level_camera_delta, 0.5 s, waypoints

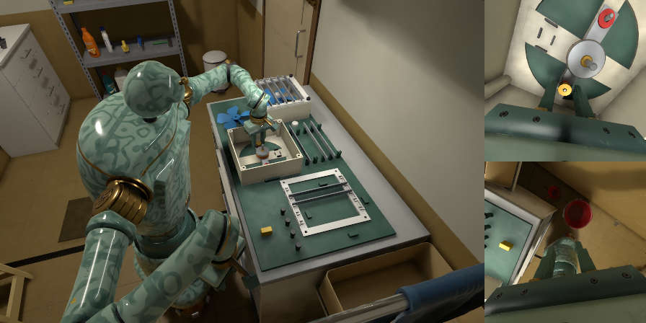R -64 663 246, 0 100 0, -53 0 -85, 38. L 37 792 849, 0 100 0, -87 0 -50, 31. Base. Camera 1659, -3 73 68, 100 4 0

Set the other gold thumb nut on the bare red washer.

R500500500500500500500 L501472501500490500500 B500500500
